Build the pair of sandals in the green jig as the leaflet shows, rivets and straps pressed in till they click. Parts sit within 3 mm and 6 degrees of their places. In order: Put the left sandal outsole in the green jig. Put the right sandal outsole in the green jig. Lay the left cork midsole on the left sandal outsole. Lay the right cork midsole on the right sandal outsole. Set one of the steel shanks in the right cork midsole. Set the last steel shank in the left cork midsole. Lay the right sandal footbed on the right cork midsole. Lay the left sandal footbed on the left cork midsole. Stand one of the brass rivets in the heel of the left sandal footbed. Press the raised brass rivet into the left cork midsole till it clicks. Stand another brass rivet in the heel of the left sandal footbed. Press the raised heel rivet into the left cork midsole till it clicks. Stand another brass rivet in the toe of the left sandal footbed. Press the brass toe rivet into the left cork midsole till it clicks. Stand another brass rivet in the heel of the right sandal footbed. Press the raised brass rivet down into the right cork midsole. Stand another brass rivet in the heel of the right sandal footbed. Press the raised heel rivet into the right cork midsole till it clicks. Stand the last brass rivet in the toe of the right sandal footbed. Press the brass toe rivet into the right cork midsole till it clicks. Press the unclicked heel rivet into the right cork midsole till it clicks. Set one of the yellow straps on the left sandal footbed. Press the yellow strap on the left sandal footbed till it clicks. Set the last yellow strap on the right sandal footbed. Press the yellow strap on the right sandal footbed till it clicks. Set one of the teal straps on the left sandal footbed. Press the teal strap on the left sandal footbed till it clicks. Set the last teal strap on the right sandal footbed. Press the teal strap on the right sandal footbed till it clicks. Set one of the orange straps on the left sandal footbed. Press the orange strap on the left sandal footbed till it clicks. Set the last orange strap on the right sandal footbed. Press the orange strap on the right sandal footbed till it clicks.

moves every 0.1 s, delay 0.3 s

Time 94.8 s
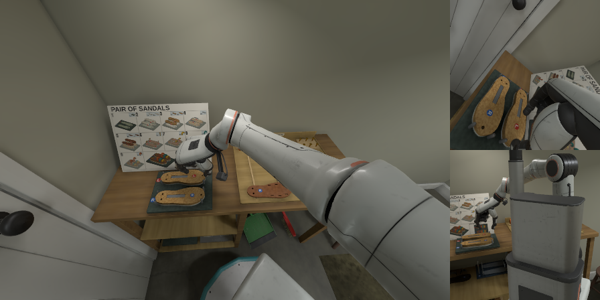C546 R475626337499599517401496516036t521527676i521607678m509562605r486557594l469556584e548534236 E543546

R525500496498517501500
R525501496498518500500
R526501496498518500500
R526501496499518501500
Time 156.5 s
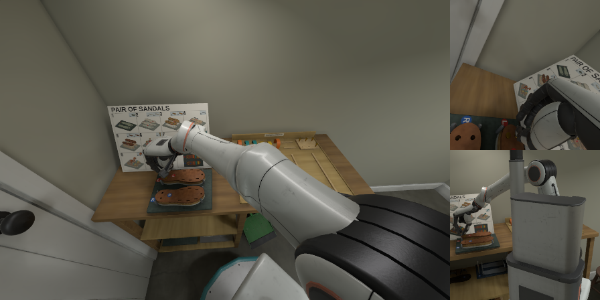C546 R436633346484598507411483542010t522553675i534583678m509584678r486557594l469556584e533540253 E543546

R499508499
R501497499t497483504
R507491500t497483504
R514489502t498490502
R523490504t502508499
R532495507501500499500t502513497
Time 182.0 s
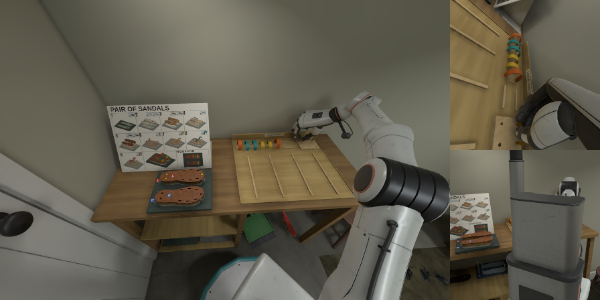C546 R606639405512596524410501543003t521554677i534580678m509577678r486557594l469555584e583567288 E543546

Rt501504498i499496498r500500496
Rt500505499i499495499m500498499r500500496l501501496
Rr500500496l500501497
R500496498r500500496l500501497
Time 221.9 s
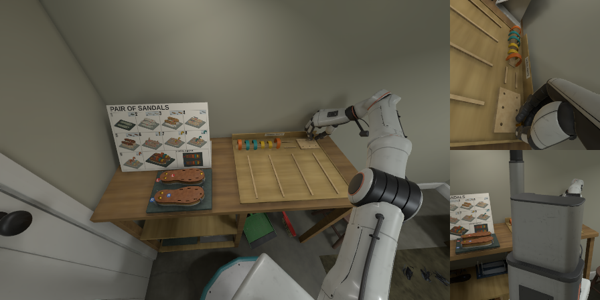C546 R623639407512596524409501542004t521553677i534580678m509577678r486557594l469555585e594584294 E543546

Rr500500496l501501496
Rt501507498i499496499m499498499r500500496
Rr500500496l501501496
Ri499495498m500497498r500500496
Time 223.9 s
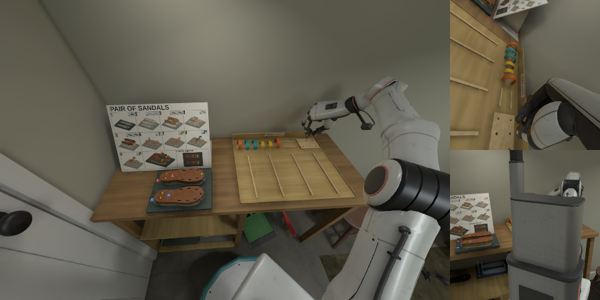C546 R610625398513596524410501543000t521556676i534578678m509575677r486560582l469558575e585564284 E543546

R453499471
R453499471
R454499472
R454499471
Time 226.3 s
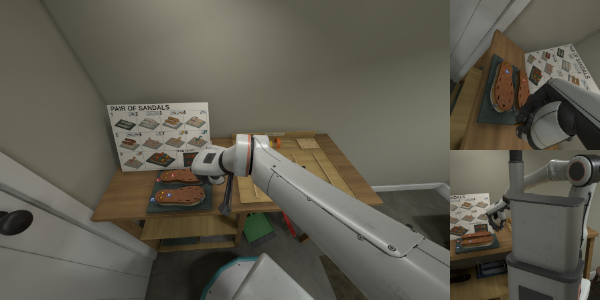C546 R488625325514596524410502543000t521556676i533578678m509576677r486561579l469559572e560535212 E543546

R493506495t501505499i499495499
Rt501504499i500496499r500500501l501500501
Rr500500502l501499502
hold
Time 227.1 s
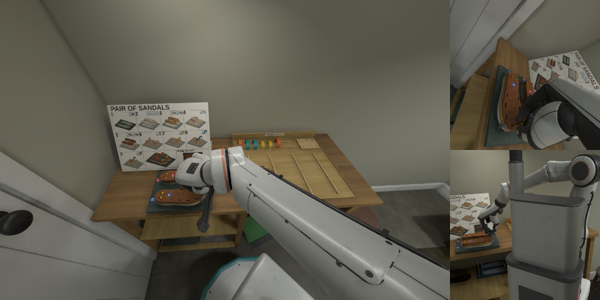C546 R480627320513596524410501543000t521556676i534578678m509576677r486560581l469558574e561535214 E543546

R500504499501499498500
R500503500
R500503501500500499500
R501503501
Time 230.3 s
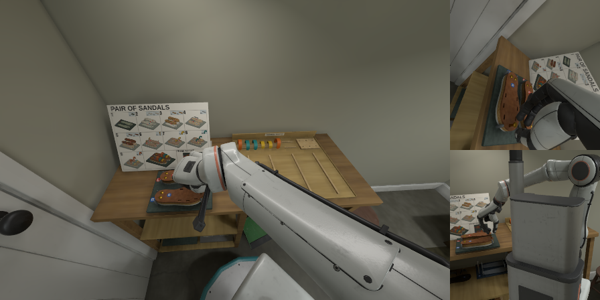C546 R480625321516595525409504542013t521549676i533584678m509584678r486556592l469556584e561535214 E543546

R498499503494499511500
R498499505493499513500
R499499504493499514500
R499500504492499514500
R499500504493499513500
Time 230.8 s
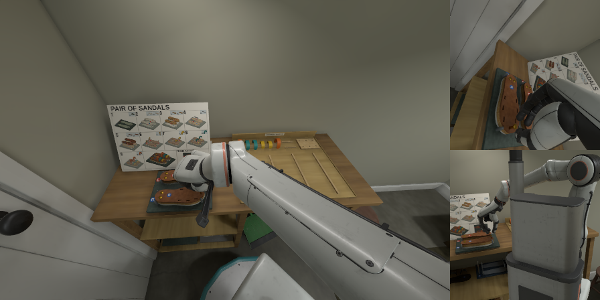C546 R479625321509597521409499542013t521549676i533584678m509584678r486557593l470556585e560535214 E543546

R498503504495499509500
R498505503498500505500
R498505501499500502500
R500504499
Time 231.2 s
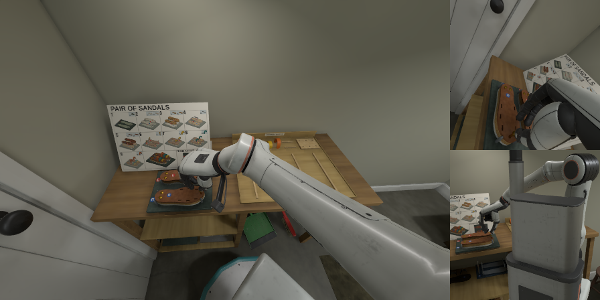C546 R477625322487599509410484541013t521549676i533584678m509584678r486557593l470556585e556534218 E543546

hold
R502502498t500499501
R502502498
R503503498t500498501
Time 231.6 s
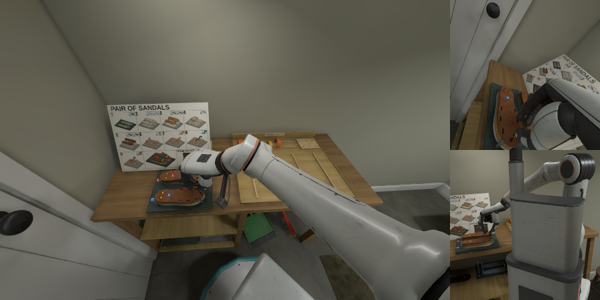C546 R475627323484598507410483541012t521550676i533584678m509584678r486557593l470556585e555534220 E543546

R502505498
R502506499t499496501
R502507499
R502505499
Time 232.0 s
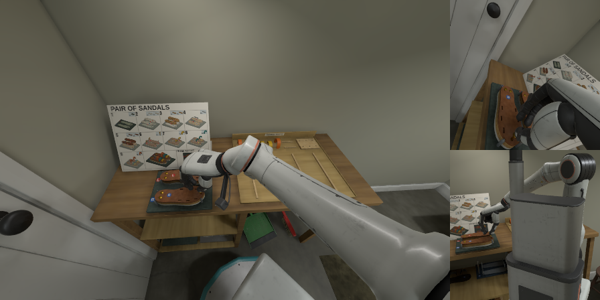C546 R476627322484598507411483541011t522552676i533584678m509584678r486557593l470556585e555534219 E543546

R502505498t499497501
R502506498
hold
hold
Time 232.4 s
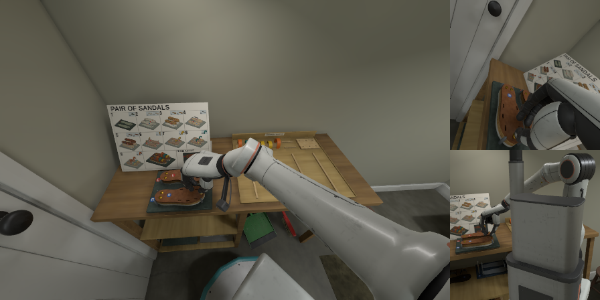C546 R476629322484598507411483541012t522550677i533584678m509584678r486557593l470556585e555534220 E543546

Rt499495501
hold
Rt500494501
R501507499
R501509499
R501512499t500494501
R500515499
R498517500t499492502
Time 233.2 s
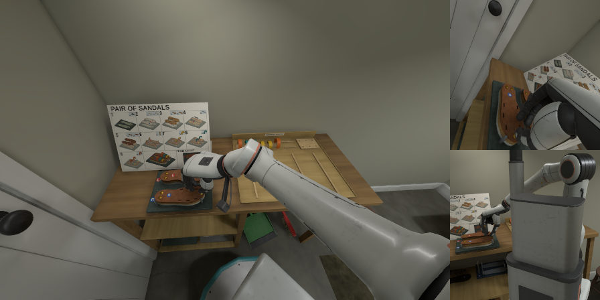C546 R477630322484598507411483541012t521551676i533584678m509584678r486557593l470556585e555534220 E543546

R497518500
R496519501t499489503
R497513500500500501500t500488504
R497515499t500488504
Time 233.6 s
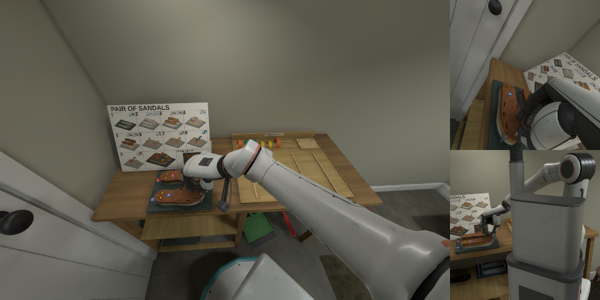C546 R476630323484599507411483541009t522553675i533584678m509584678r486557593l470556585e554534221 E543546

R497517499t500488504
R499520499
R500523498t501488503
R500524498
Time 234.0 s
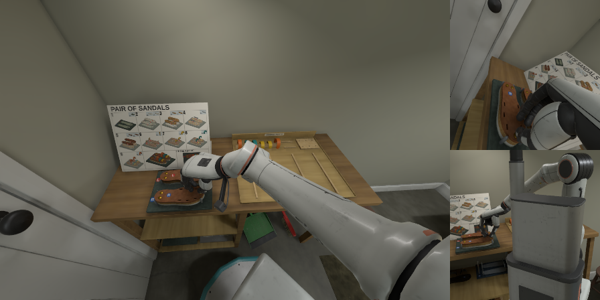C546 R475632323484599507411483542011t521551676i533584678m509584678r486557593l470556585e554534223 E543546

Rt500486504
R498523498t500485504
Rt500484504
R498521498t500483504
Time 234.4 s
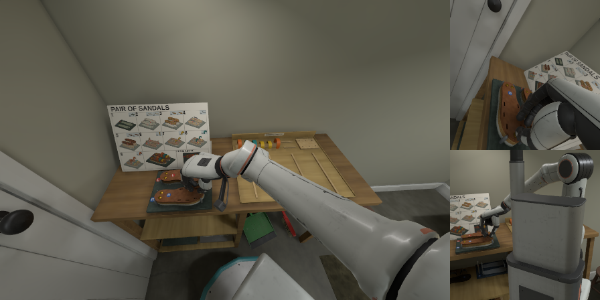C546 R475632324485599507411483542010t522553675i533584678m509584678r486557593l470556585e553534223 E543546

R498509497t500482504
R499496497t500481504
R500488497
R502484498t500493501
R504485497503501497500t500510498
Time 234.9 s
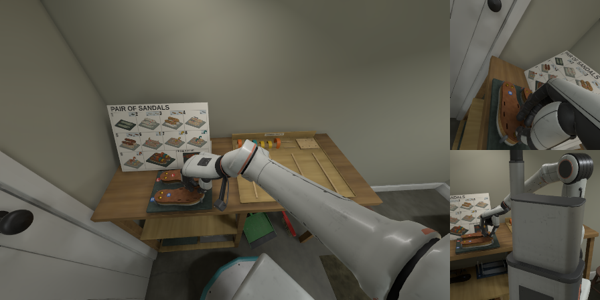C546 R475632323485599507411484542010t521552676i533584678m509584678r486557593l470556585e554534222 E543546

R505490495506501492500t500513497
R503494494507501489500t500511498
R502497495508501487500
R503499496508501487500
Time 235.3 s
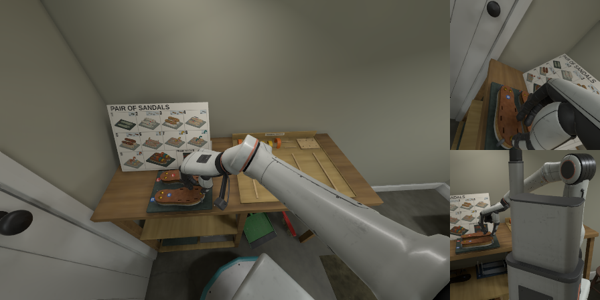C546 R476626322487599508410484542025t522538679i533584678m509584678r486557593l470556585e556534218 E543546

R503499496507501488500
R502499497505500492500
R501499499502500497500
hold
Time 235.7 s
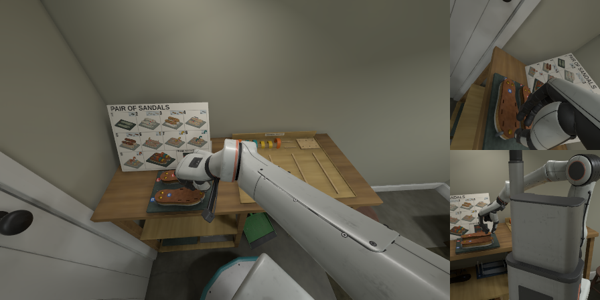C546 R478625321505598520409496542014t522549677i533584678m509584678r486557593l470556585e560535214 E543546

hold
R494500498
R486500497
R478500496
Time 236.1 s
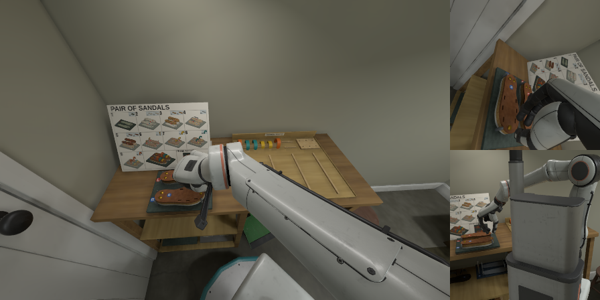C546 R479625321512596524409501542014t522549677i533584678m509584678r486557593l470556585e561535214 E543546

R473499496
R466499495
R461500494
R459500493
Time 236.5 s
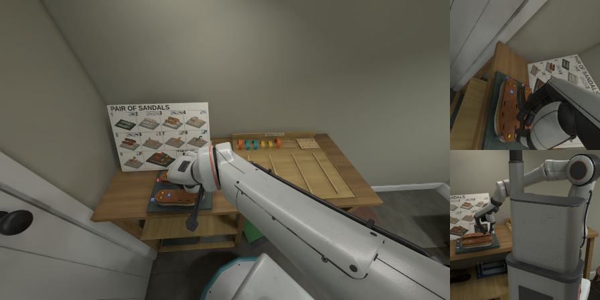C546 R473625320512596524409501542014t522549677i533584678m509584678r486557593l470556585e560535217 E543546

R462500493
R466500494
R471500495
R478499497
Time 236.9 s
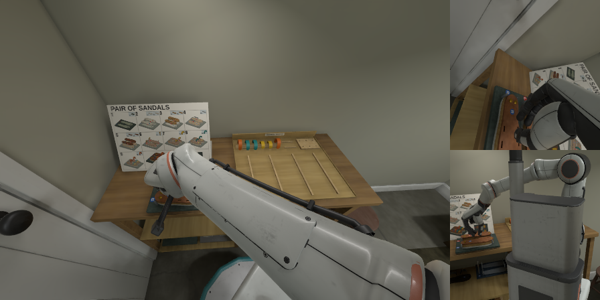C546 R457625317513596524409502542014t522549677i533584678m509584678r486557593l470556585e554534225 E543546

R485499498
R493499498
hold
R501499500
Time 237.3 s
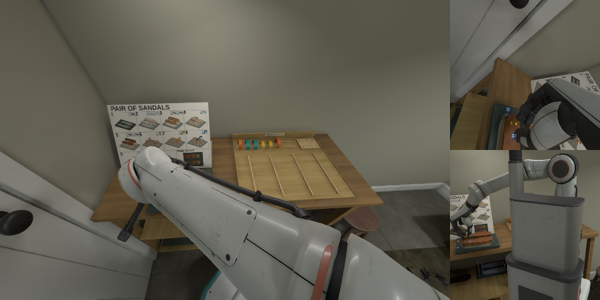C546 R444625315513596524409502542014t522549677i533584678m509584678r486557593l470556585e547534230 E543546

hold
R501500500499500501500
R500501502497499506500
R499503504494499511500
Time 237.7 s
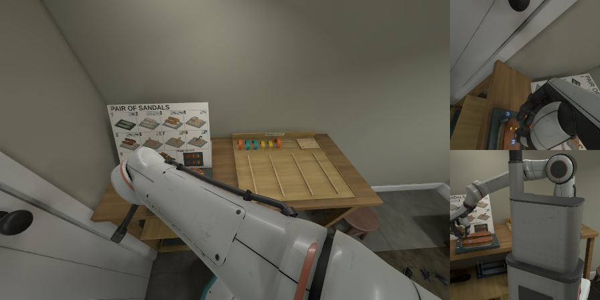C546 R441625315512596524409501542014t522549677i533584678m509584678r486557593l470556585e546534231 E543546

R500502505492499513500
R500501505492499513500
R499503505493499513500
R498506505494499511500
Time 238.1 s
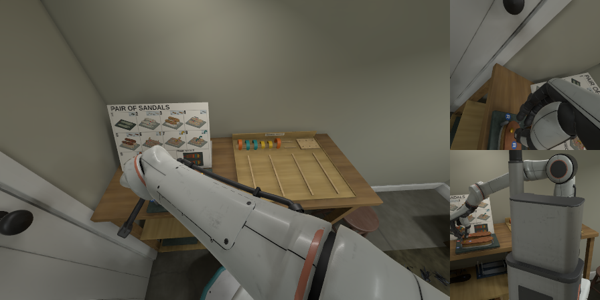C546 R440626316504598519409496542014t522549677i533584678m509584678r486557593l470556585e547534231 E543546

R499508504496500507500
R501509501
R502510499
R503510498
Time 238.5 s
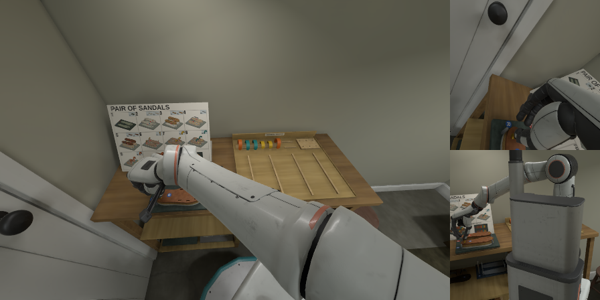C546 R438628317486599508410484541014t522549677i533584678m509584678r486557593l470556585e547534232 E543546

R503511498
R503513499t500501500
R503514498
R503518498
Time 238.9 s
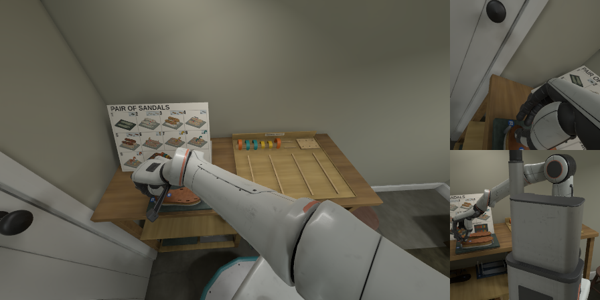C546 R439632317484598507411483542013t521549677i533584678m509584678r486557593l470556585e546534234 E543546

R501518498t499496501
Rt499493502
R499517499t498491502
Rt498489503
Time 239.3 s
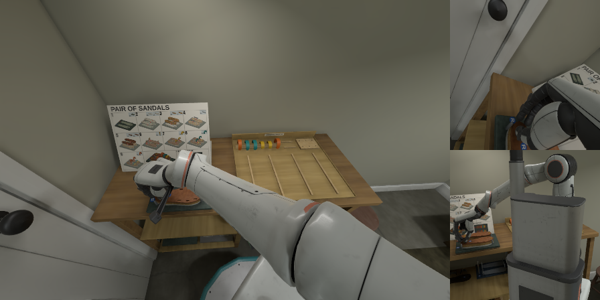C546 R440633317484598507411482542007t523555675i533584678m509584678r486557593l470556585e545534234 E543546

R498516499t497488503
R495506500t497487504
R491494501t496486504
R492487502t497486504
R498485501t498492502
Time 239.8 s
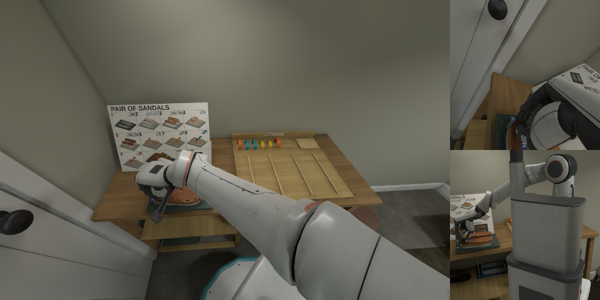C546 R440633317484598507411483542007t523555674i533584678m509584678r486557593l470556585e545534234 E543546

R501483499t501504499
R501483499501500501500t502508498
R501489499t502508498
R501496499
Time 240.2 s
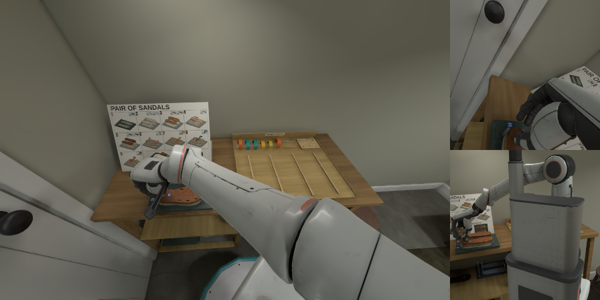C546 R438629318485599507411483542022t519541679i533584678m509584678r486557593l470556585e546534234 E543546

hold
Rt500501500
R501500500
Rt500496501i500507502m500497498
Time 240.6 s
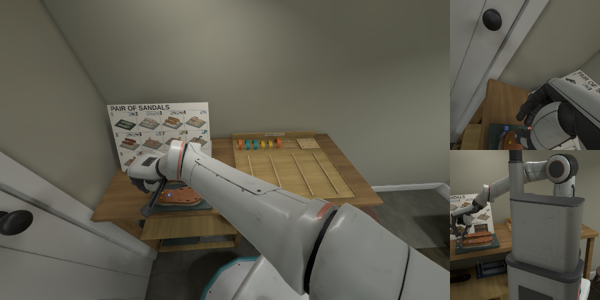C546 R438624317484598507411482542014t521548677i533584678m509584678r486557593l470556585e547534232 E543546

Rt500479504i499526505m499484484
Rt500456503i497547503m499475458
Rt501448499i493552497m499481443
Rt500455495i493539494m501495447
Ri491520494
hold
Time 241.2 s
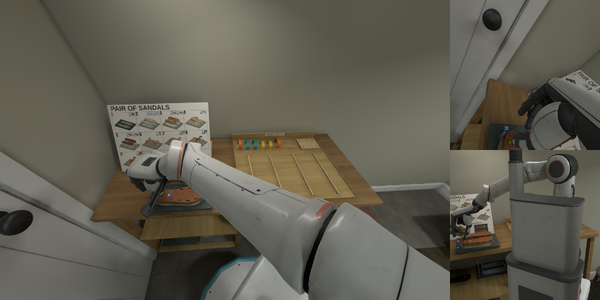C546 R438625318484598507411482542038t521529680i533610683m507567659r486557593l470556585e547534232 E543546

hold
hold
hold
R502499500t500503501i500497501
